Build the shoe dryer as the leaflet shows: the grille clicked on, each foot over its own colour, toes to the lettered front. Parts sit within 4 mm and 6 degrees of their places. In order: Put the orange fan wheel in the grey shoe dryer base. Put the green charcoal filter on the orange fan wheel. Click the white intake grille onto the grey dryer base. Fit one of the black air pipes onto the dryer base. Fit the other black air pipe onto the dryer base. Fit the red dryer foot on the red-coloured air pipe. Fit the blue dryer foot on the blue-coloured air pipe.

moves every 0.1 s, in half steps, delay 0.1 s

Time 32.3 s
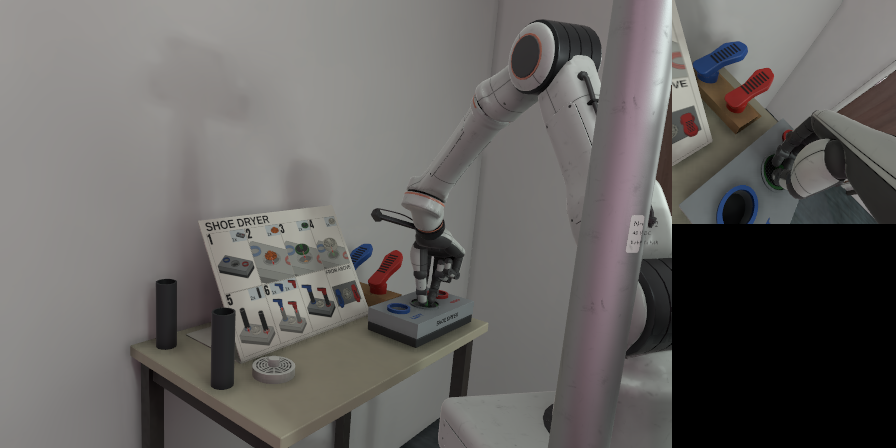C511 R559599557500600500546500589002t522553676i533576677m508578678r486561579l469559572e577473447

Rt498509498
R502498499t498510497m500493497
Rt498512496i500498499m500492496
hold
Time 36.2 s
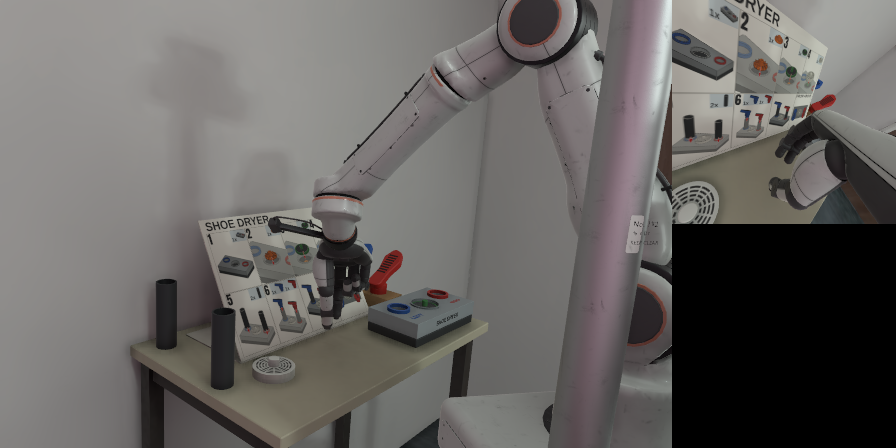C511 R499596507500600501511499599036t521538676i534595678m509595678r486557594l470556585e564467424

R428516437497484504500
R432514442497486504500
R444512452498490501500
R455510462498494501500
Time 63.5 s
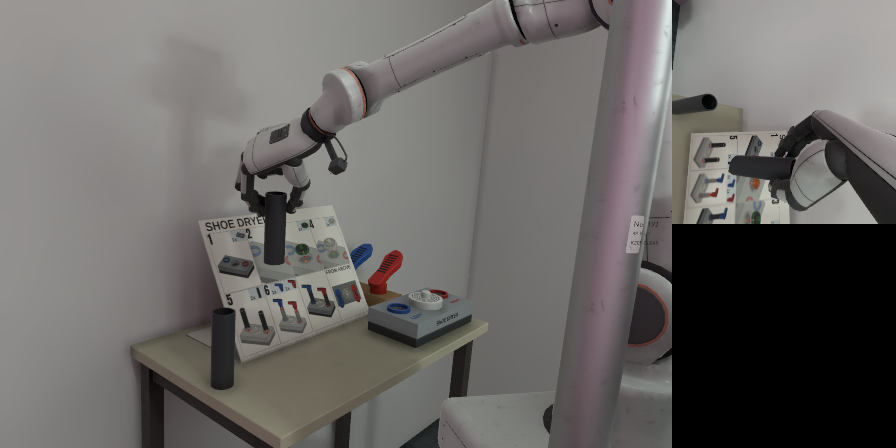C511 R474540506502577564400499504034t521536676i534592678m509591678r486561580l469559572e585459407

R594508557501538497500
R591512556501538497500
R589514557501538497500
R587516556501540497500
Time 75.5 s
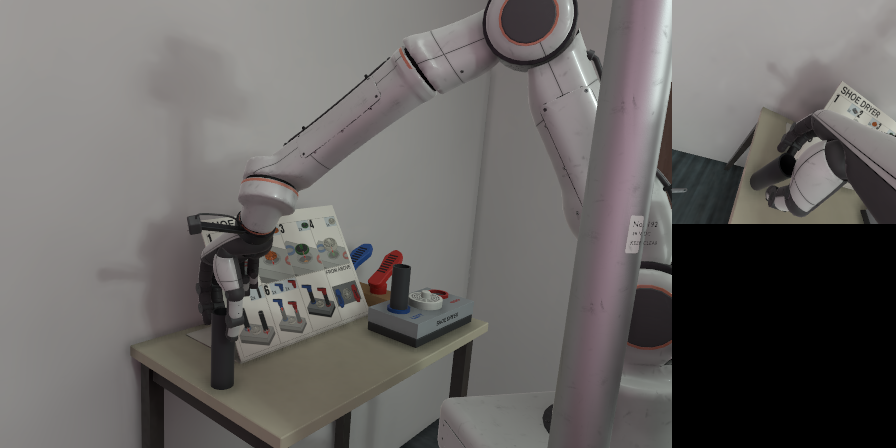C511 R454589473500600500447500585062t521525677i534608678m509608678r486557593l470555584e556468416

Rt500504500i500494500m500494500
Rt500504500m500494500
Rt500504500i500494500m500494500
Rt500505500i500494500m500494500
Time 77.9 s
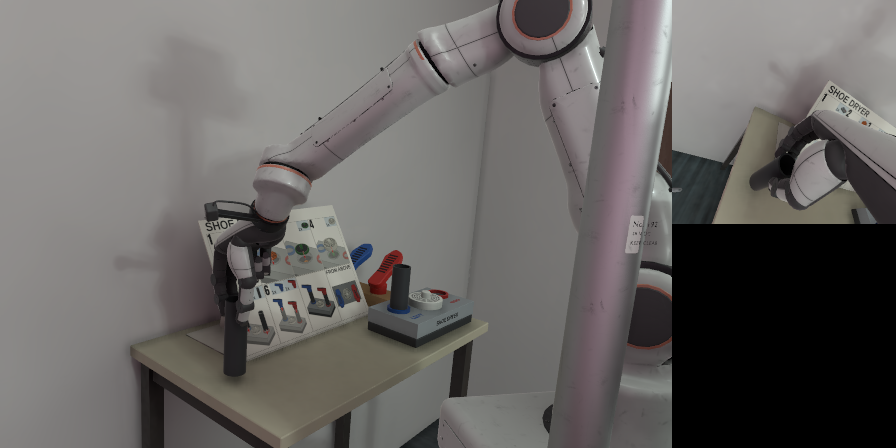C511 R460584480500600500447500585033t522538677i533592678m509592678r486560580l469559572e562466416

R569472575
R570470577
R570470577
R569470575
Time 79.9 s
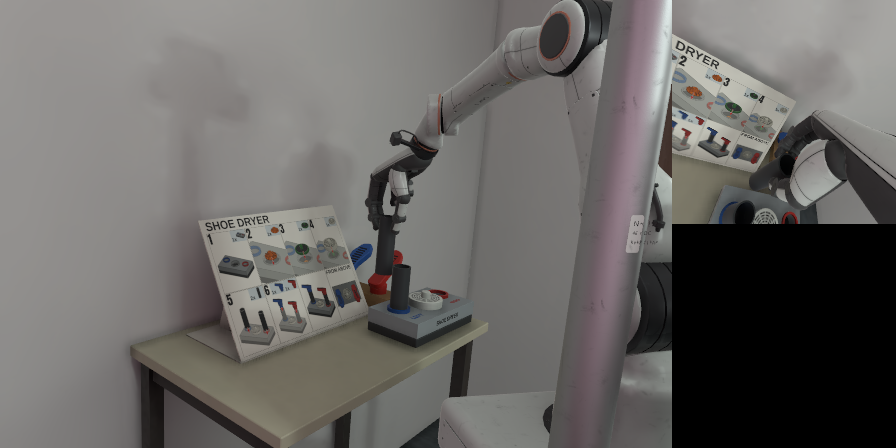C511 R536556561500600499446501584033t522538677i534591678m508592678r486561580l469559572e583468439

R592508549
R593518542
R588528531
R578534518t500522494
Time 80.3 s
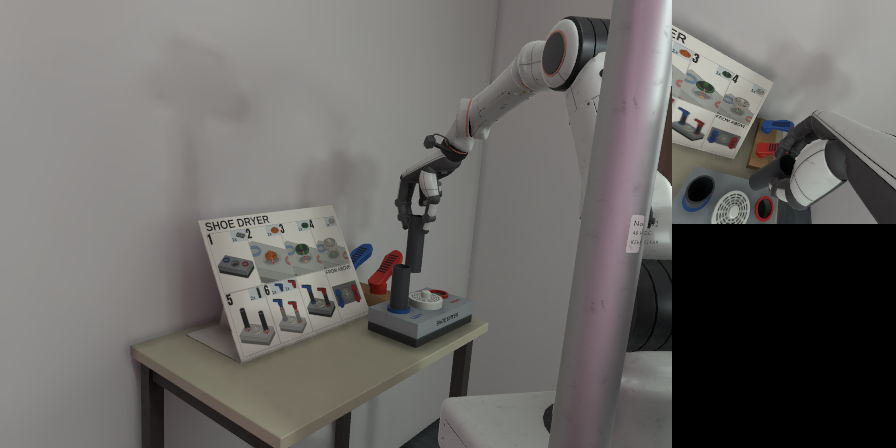C511 R556558573500600499446501584033t522538677i534591678m508592678r486561580l469559572e589472447

R561532506
R545530501
R526526499
R511520499
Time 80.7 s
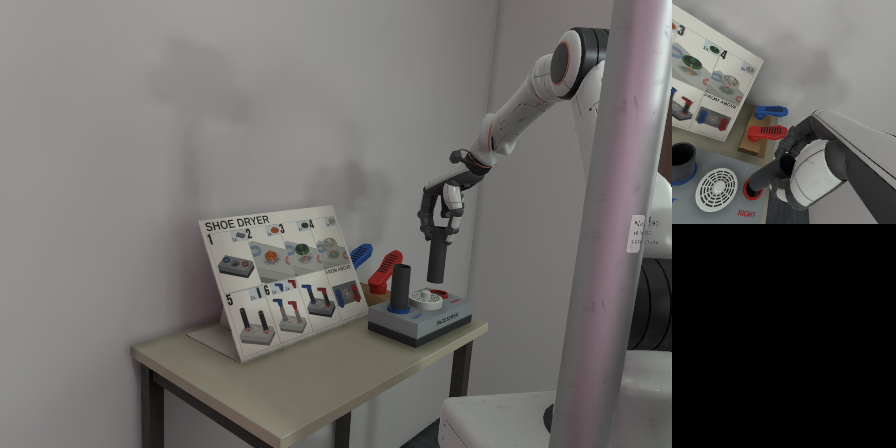C511 R569565576500600500446500584033t521538677i534591678m508592678r486561580l469559572e593474451

R502512499
hold
hold
R501496497
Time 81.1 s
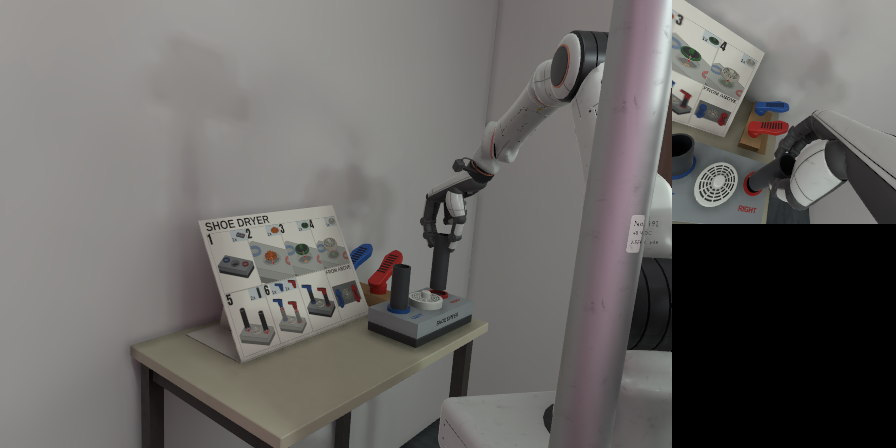C511 R571569576500600500446500584033t521538677i534591678m508592678r486561580l469559572e593475452

hold
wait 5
R498498496
hold
R499498498
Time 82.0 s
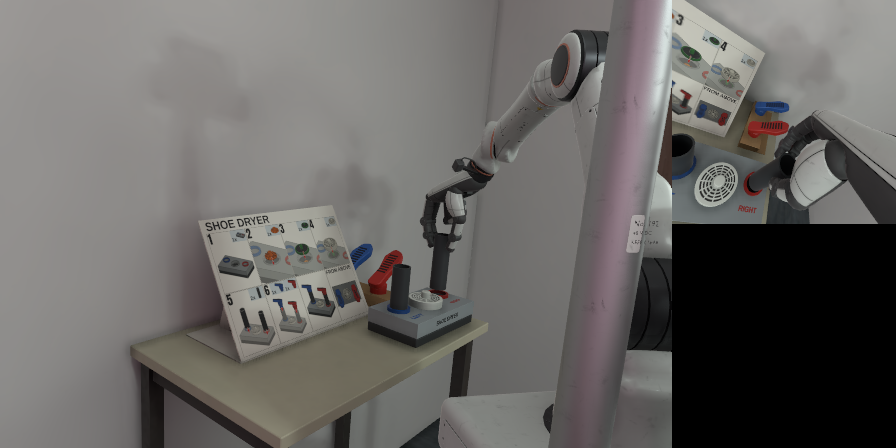C511 R570569576500600500446500584033t521538677i534591678m508592678r486561580l469559572e593474452

hold
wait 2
R500502496502500499500
R499506494
R498508492503500496500
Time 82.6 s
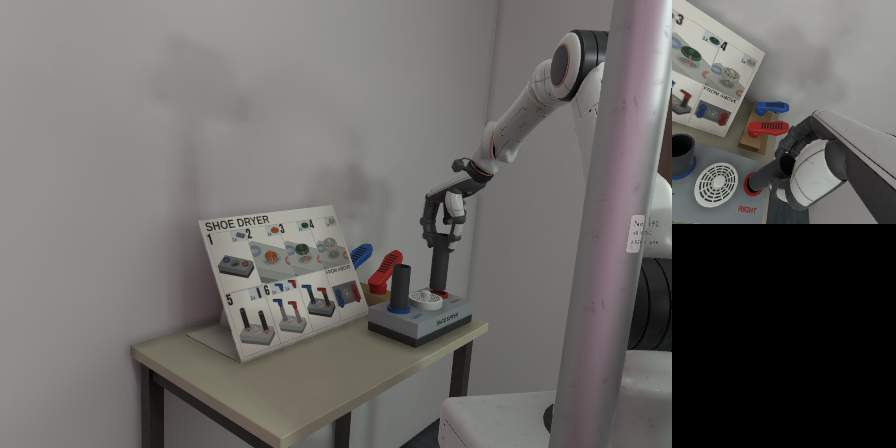C511 R570569576501600500446500584033t521538677i534591678m508592678r486561580l469559572e593474451

R500510496
R501508497
R501510497
R501510497
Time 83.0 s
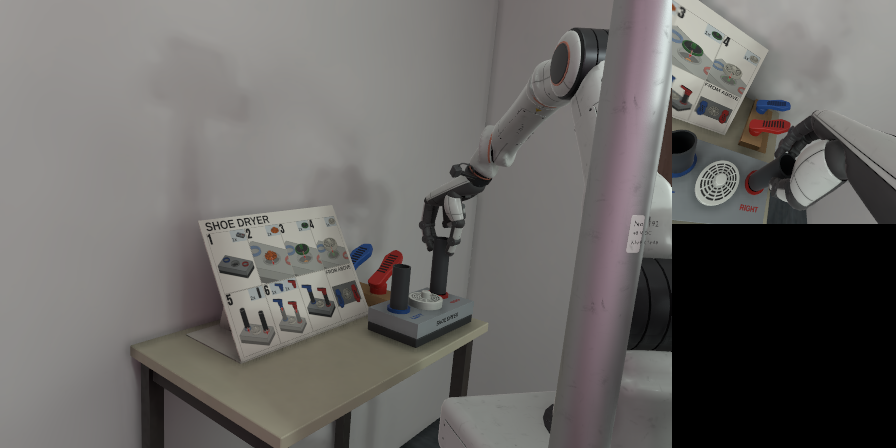C511 R570571575502600501446500584033t521538677i534591678m508592678r486561580l469559572e593474451

R501508497
R501508497
R501508497
R501508497
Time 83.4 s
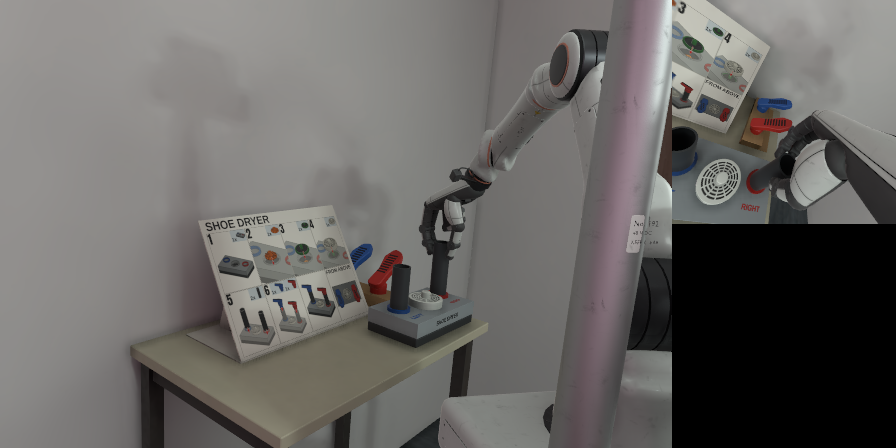C511 R570574575502600501446500584033t521538677i534591678m508592678r486561580l469559572e593474452

R500508500
R500508500
R501508497
R501508497
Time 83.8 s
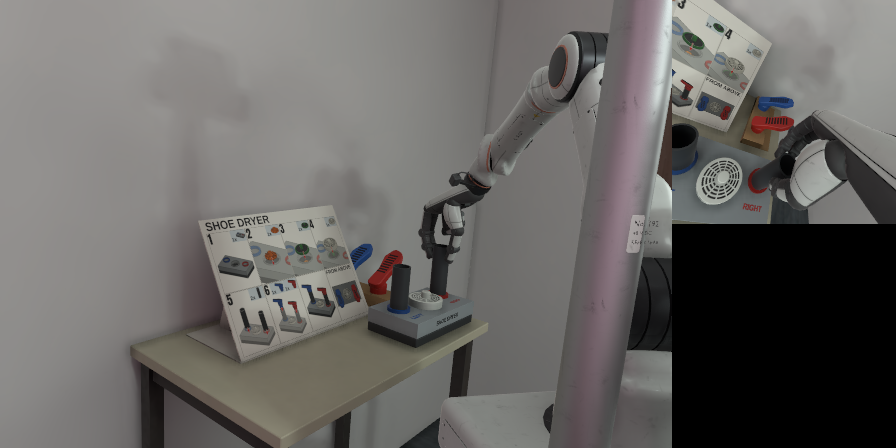C511 R570576575502600501446500584033t521538677i534591678m508592678r486561580l469559572e593475452

R501508497
R499508498
R501510497
R501510497
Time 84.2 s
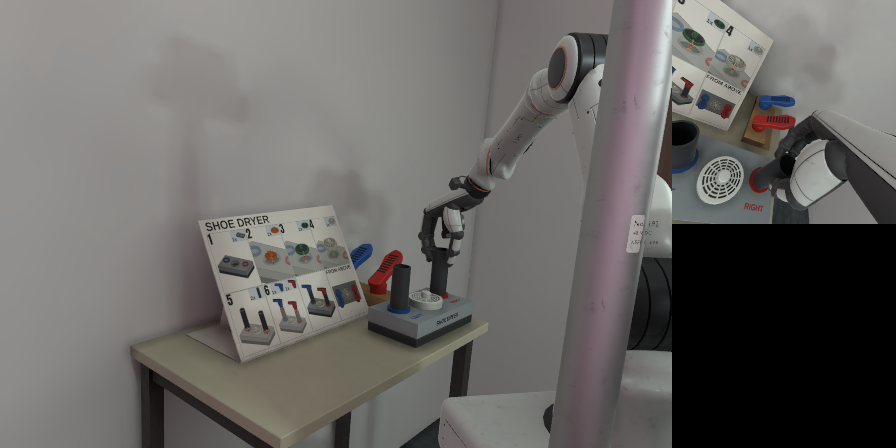C511 R570578575502600501446500584033t521538677i534591678m508592678r486561580l469559572e593475453

R502508499
R500508500
R501508497
R501508497
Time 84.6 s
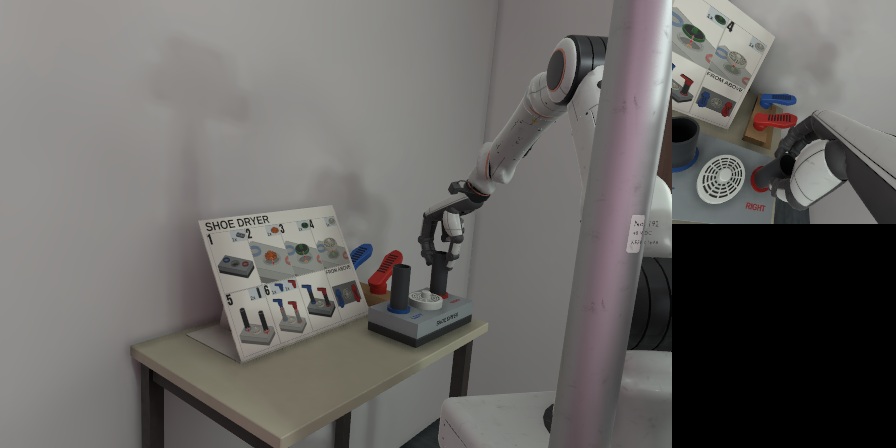C511 R570581575502600501446500584033t521538677i534591678m508592678r486561580l469559572e593476454

R501508497
R501508497
hold
R499498498
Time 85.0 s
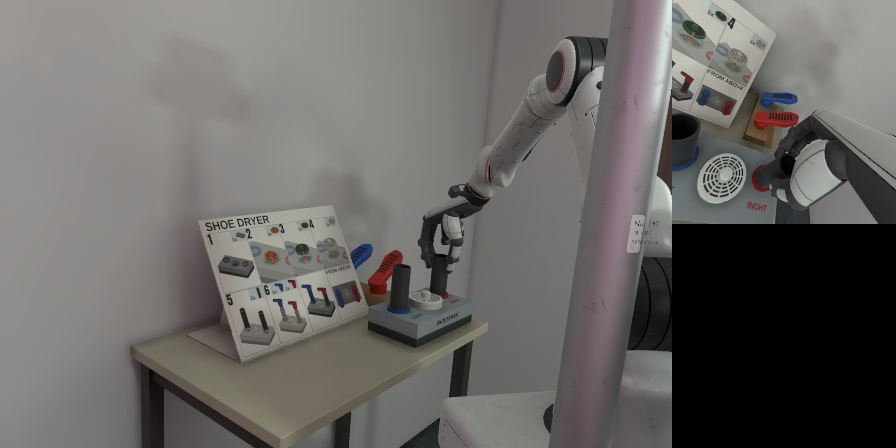C511 R570582575502600502446500584033t521538676i534591678m508592678r486561580l469559572e593476454

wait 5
R501500497t501514497i499493499m500492497
Rt500503499i500498499m500498499
Rt500499500i500501500m500501500
Rt500499500i500502500m500502500
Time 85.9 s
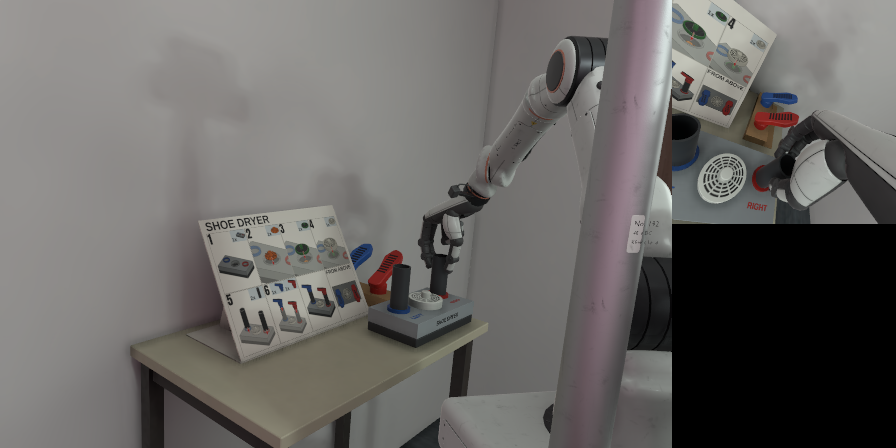C511 R570582575502600501446500584034t521537677i534591678m508593678r486561580l469559572e593476454

Rt500499500i500502500m500502500
Rt500498500i500503500m500502500
Rt500494500i500508500m500508500r500499502l500499502
Rt500492500i500509500m500509500r500500505l501496504
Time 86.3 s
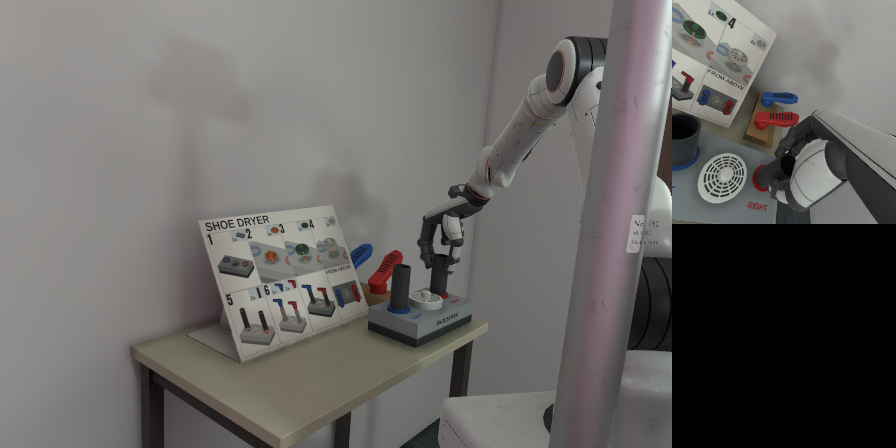C511 R570583575502600501446500584038t521535677i534594678m508595678r486561580l469559572e593476454

Rt500496500r500497508l501497507
Rr500499504l501499504
Rm501500500r500496506l500500503
R500494500t501495500i499506500m500505500r500497505l500500502
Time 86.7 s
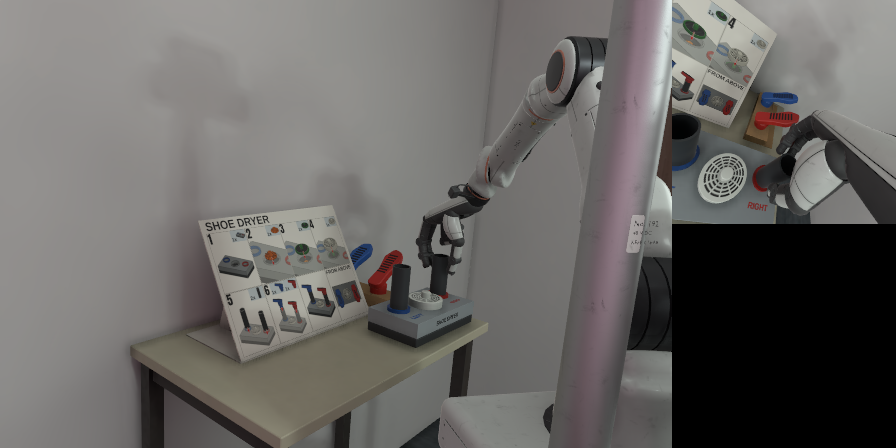C511 R570583575502600501446500584053t521529677i534603678m508604678r486559587l469556578e593476454

R499486498
R501472497r500500503l501500502
R501456497r500501502l501500502
R499452498r500501502l501500502
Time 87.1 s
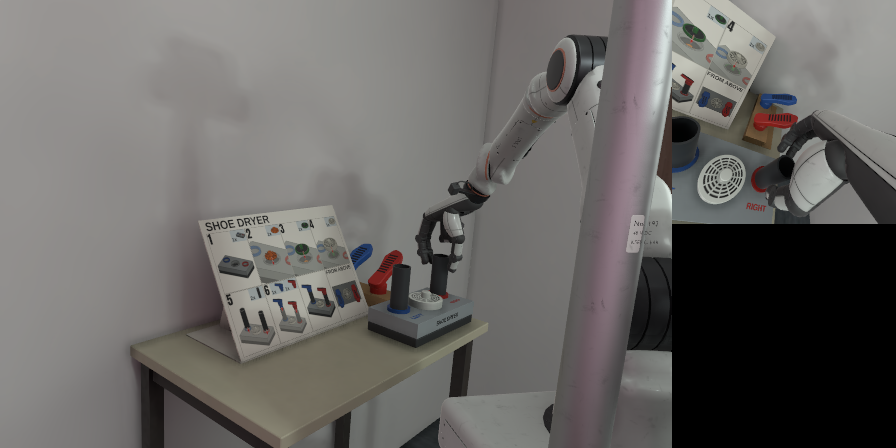C511 R570580575502600501446500584063t522525677i533608678m509609678r486556592l469556580e593476453

R497458499l500500503
R486468502502498499500
R470474508503496496500
R451480513505492491500l501500501
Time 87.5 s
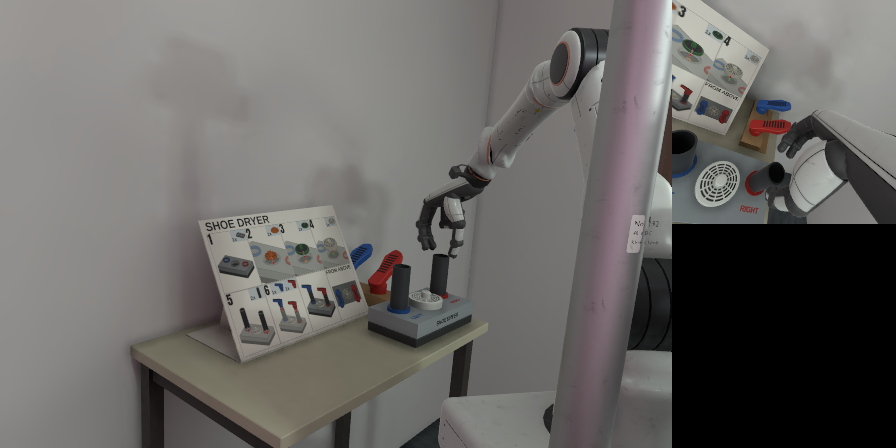C511 R569571575502600502446499584063t522524677i533609678m508609678r486557594l469556584e592474451

R438480519507488488500
R433490523509486487500
R434504525512486488500
R429522527514484487500
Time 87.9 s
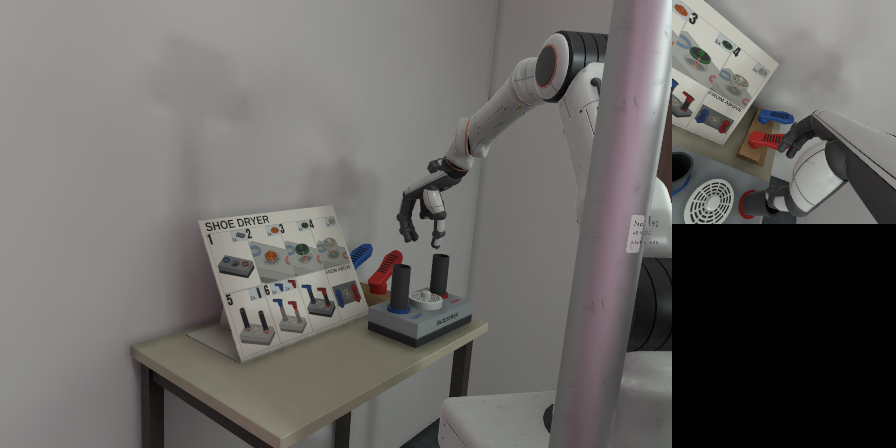C511 R557567580510599507439500580063t522524677i533609678m508609678r486557594l470556584e587476453

R423530530516482483500
R421534529516482483500
R424532527517482485500
R440524522515486490500
